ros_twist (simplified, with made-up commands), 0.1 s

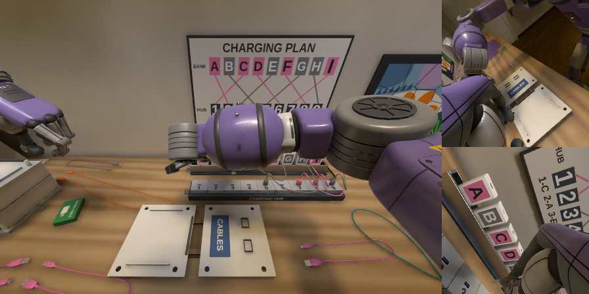R 583 -38 124, 7 -59 -81, 99 -3 11, 0, tips 14 38 125, 16 55 126, 6 45 63, -10 43 56. L 459 340 253, 0 0 -100, 15 99 0, 15, tips 17 -26 106, 17 -68 108, 6 -43 74, -10 -40 66. Base. Head 0 33. Camera 200 0 441, 84 0 -54, 0 -100 0

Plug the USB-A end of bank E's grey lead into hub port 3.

right_twist: {linear: {x: 0.002, y: -0.001, z: -0.015}, angular: {x: 0.00, y: 0.00, z: 0.00}}
right_gripper: {position: 0.000}
right_thumb: {thumb_x: 0.000, thumb_y: 0.000, thumb_z: 0.000}
right_index: {index_x: 0.000, index_y: 0.000, index_z: 0.000}
right_middle: {middle_x: 0.000, middle_y: 0.000, middle_z: 0.000}
right_ring: {ring_x: 0.000, ring_y: 0.000, ring_z: 0.000}
left_twist: {linear: {x: 0.000, y: 0.000, z: 0.000}, angular: {x: 0.00, y: 0.00, z: 0.00}}
left_gripper: {position: 0.015}
left_thumb: {thumb_x: 0.000, thumb_y: 0.000, thumb_z: 0.000}
left_index: {index_x: 0.000, index_y: 0.000, index_z: 0.000}
left_middle: {middle_x: 0.000, middle_y: 0.000, middle_z: 0.000}
left_ring: {ring_x: 0.000, ring_y: 0.000, ring_z: 0.000}
cmd_vel: {linear: {x: 0.000, y: 0.000}, angular: {z: 0.00}}
head: {pan: 0.00, tilt: 0.00}
